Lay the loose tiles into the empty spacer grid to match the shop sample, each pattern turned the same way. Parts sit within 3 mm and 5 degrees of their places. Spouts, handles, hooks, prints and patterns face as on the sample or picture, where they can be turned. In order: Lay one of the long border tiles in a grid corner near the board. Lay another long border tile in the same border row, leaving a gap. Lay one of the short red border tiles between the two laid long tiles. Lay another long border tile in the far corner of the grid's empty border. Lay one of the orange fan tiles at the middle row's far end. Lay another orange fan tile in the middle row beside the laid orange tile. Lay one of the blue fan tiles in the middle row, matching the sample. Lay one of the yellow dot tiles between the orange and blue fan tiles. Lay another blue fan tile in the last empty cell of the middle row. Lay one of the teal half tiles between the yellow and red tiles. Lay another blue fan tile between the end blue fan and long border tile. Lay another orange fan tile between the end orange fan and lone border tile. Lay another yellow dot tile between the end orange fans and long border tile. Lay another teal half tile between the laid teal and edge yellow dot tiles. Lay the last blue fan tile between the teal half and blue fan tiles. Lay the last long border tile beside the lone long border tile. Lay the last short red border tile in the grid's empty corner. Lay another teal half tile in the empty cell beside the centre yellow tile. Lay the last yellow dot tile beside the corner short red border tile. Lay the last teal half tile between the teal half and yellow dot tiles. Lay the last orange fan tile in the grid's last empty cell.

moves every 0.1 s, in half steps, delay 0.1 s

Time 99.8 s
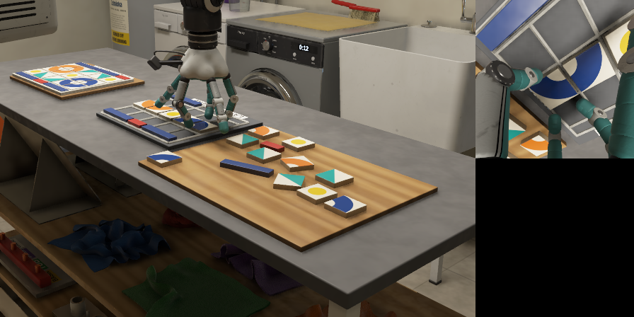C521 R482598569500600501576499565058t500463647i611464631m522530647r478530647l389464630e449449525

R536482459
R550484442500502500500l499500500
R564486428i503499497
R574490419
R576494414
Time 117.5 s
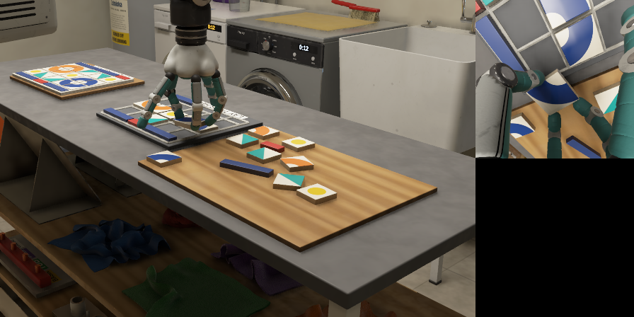C521 R477594554500600500574500433050t500467647i602467638m520526647r480526647l398467638e448440517

R476508527501520501500
R484506515501514501500
R491502508500508500500
R496500501
hold
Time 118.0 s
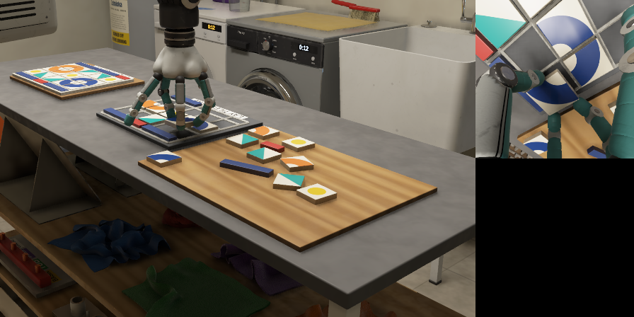C521 R472596560500600500564500423050t500467647i602467638m520526647r480526647l398467638e445442522

R500500497503500500500
hold
hold
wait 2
R501498496
R503498494
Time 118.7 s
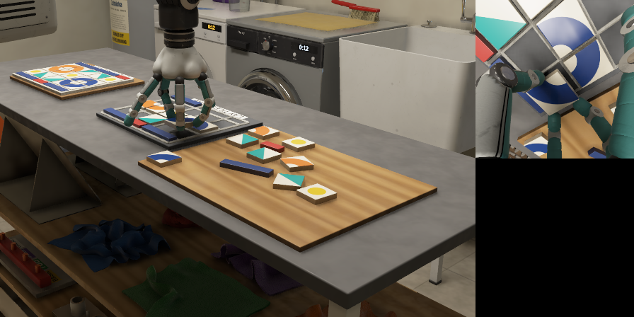C521 R471596559500600501564501423050t500467647i602467638m519526647r480526647l398467638e445442522

hold
hold
hold
R501508499
R501516499500498500500t500503499m500497499r500498500
R501520499t500501500m500499500r500499500
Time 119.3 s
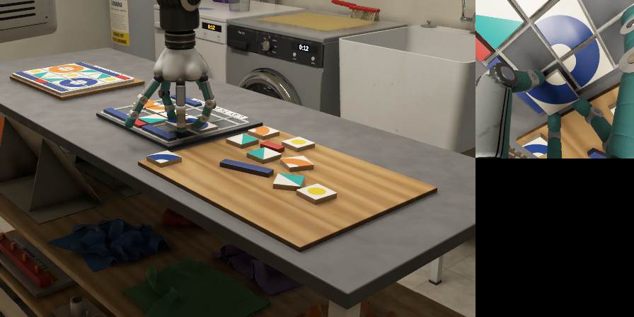C521 R472598559500600501564501423050t500467647i602467638m520526647r480526647l398467638e445443522

R501514499t500499500m500501500r500501500
R500508497m501501500r499501500
R500504497t500499500m501501500
Rm501501500r499501500
Rt500497500m502503500r498503500
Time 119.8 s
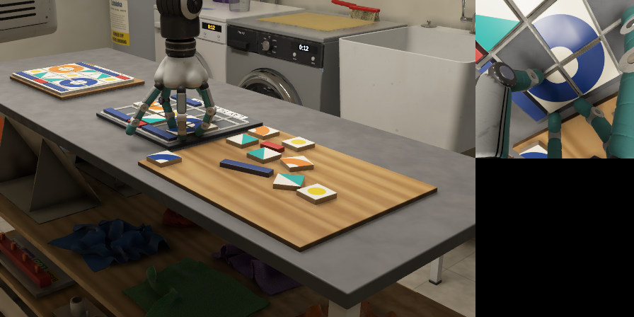C521 R472601559500600501565500424053t500465647i602467638m520527647r480528647l398467638e447446524

hold
Ri503499498m502502500l497499498
R499496499i507498495l493498495
R500484497t500501500i509497493l492497493
R503472497i507498494l493498494
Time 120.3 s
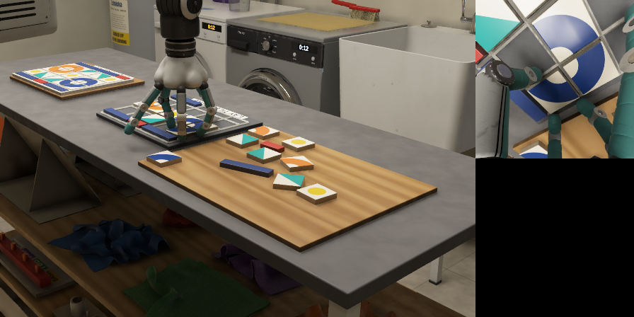C521 R472601559500600501565501424059t500462647i606466635m522530647r478530647l394466635e447446524

R510472490500504500500i505498496l495498495
R521476482500508500500i503499497m499500500l496499497
R538482471500510500500
R554484458500512500500
R568488447500514500500
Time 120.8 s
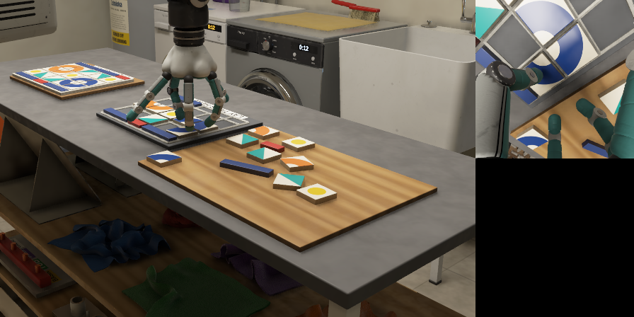C521 R478595555500600501560501420058t500463647i612464630m522530647r478530647l387463629e448441519

R577490441500514500500
R581492440500514500500
R583494439500514500500
R583498439499514499500
R580502439499514499500
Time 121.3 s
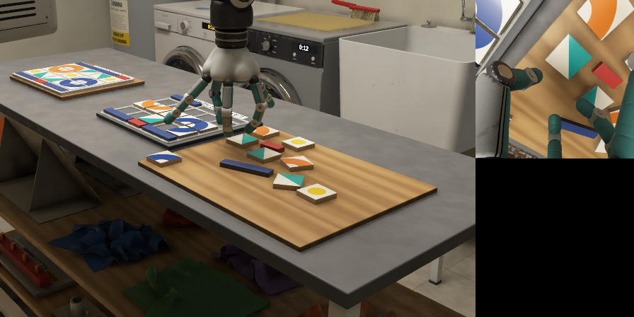C521 R499593540500600501549501413058t500463647i612463629m521530647r478530647l387463629e458441509

R580504441500514500500
R578504440500512500500
R574506444499512499500
R566508450499514499500
R551508461499512499500
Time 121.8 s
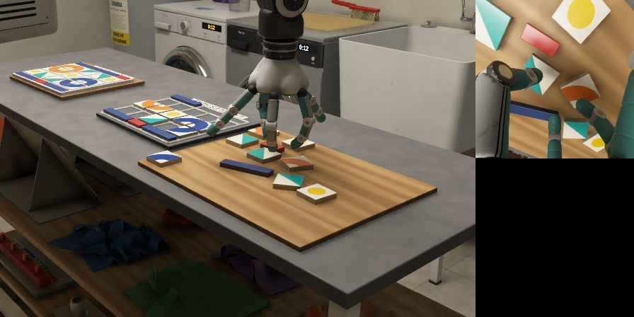C521 R520595525500600501538501408058t500463647i612463629m521530647r478530647l387463629e469446499

R537506472500510500500
R521504485
R510502490
R501500496499502499500
hold
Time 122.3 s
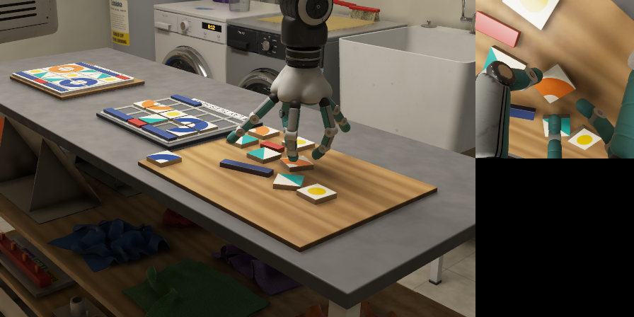C521 R527596519499600500532501405058t500463647i612463629m521530647r478530647l387463629e473450495

hold
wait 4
R497496500
hold
hold
hold
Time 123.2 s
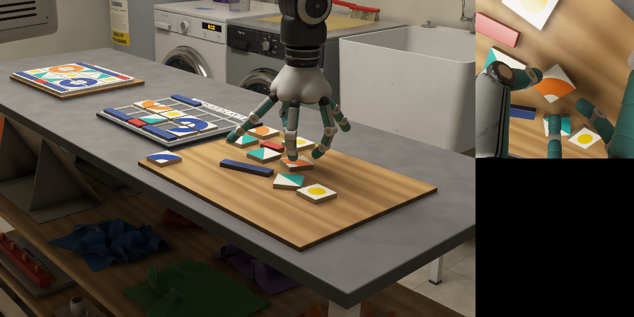C521 R527596519500600500532500405058t500463647i612463629m521530647r478530647l387463629e473450495

R499516499
R497530500
R496532499
R497524497t500503500m498497500r501498500
R499512499t500506500m496495500r503496500
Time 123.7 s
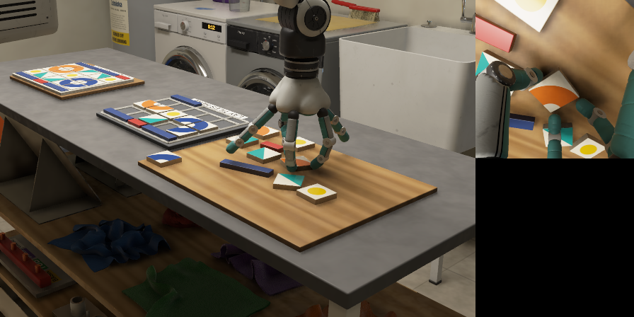C521 R527602519500600500532500405058t500463647i612463629m521530647r478530647l387463629e475454496

R499504499r503496500
R497504500t500506500m497495500r504496500
Rt500503499m499498499r501499499
Rt500505498i498501502m498496498r502497498l502501502
Ri496501503l504501503
R497502497i496501504l504501504
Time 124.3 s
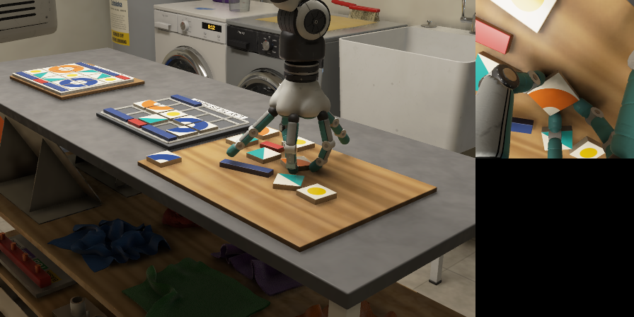C521 R527602519500600500532500405051t500468647i612463629m519528647r480528647l387464629e475455496

R497492497i496501504r501497499l504501503
R496480499i496501503l505502504
R493468507i494502505
R486466514500498500500l505502504
R477470525500496500500i496502503
